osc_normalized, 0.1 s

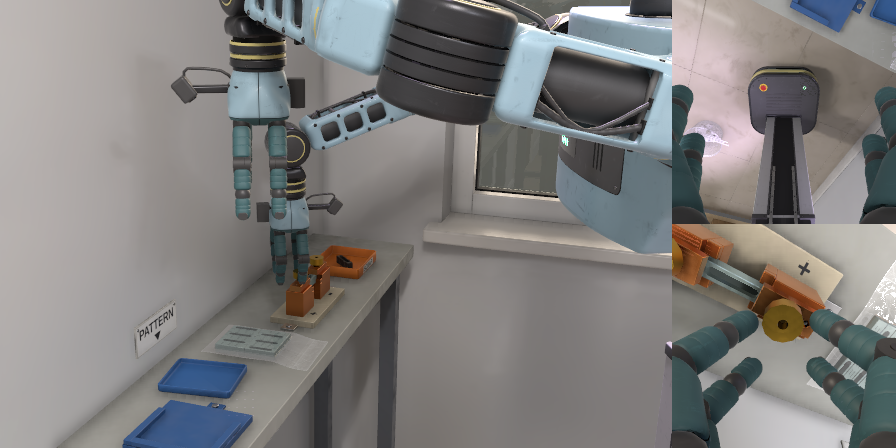R 443 -469 86, -1 0 -100, -9 100 0, 32, tips 19 -24 131, 19 24 131, -19 24 131, -19 -24 131. L 485 1 360, 0 0 -100, 0 -100 0, 112, tips 19 66 131, 19 -66 131, -19 -66 131, -19 66 131. Base. Camera 478 938 618, -8 -95 -30, -100 8 1

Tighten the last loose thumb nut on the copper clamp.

[-0.015, 0.018, 0.000, -0.002, -0.001, 0.350, 0.43, 0.000, 0.000, 0.000, 0.000, 0.000, 0.000, 0.000, 0.000, 0.000, 0.000, 0.000, 0.000, 0.000, 0.000, 0.000, 0.000, 0.000, 0.000, -1.00, 0.000, 0.000, 0.000, 0.000, 0.000, 0.000, 0.000, 0.000, 0.000, 0.000, 0.000, 0.000, 0.000, 0.000, 0.000]
